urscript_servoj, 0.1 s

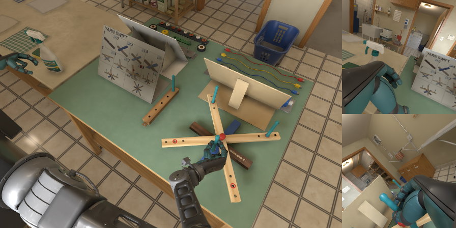R joints 14 93 -64 120 140 61 34, 481 -479 998, 93 28 -24, 29 -96 0, 10, tips 15 33 124, 24 58 126, 6 58 125, -10 42 58. L joints -28 30 45 120 77 -61 27, 416 461 1031, 38 -67 -64, -87 -49 0, 50, tips 15 -14 124, 24 -80 126, 7 -80 125, -10 -40 66. Torso joints 574. Base. Camera 61 -511 1751, 50 28 -82, 48 -87 0
servoj([0.2507, 1.6176, -1.1097, 2.1018, 2.4412, 1.0607, 0.5963]) # right
rq_move(229) # right
set_thumb([0.015, 0.033, 0.124]) # right
set_index([0.024, 0.058, 0.126]) # right
set_middle([0.006, 0.058, 0.125]) # right
set_ring([-0.010, 0.042, 0.058]) # right
servoj([-0.4918, 0.5218, 0.7776, 2.0951, 1.3368, -1.0565, 0.4780]) # left
rq_move(122) # left
set_thumb([0.015, -0.014, 0.124]) # left
set_index([0.024, -0.080, 0.126]) # left
set_middle([0.007, -0.080, 0.125]) # left
set_ring([-0.010, -0.040, 0.066]) # left
set_torso([0.574])
set_base([0.000, 0.000, 0.0000])

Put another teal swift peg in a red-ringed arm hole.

servoj([0.1987, 1.6977, -1.1691, 2.0601, 2.3786, 1.0941, 0.7729]) # right
rq_move(255) # right
set_thumb([0.016, 0.041, 0.122]) # right
set_index([0.023, 0.055, 0.124]) # right
set_middle([0.006, 0.055, 0.124]) # right
set_ring([-0.010, 0.042, 0.057]) # right
servoj([-0.4920, 0.5218, 0.7772, 2.0958, 1.3355, -1.0562, 0.4788]) # left
set_index([0.024, -0.080, 0.125]) # left
set_middle([0.007, -0.079, 0.125]) # left
set_base([0.000, 0.000, -0.0001])
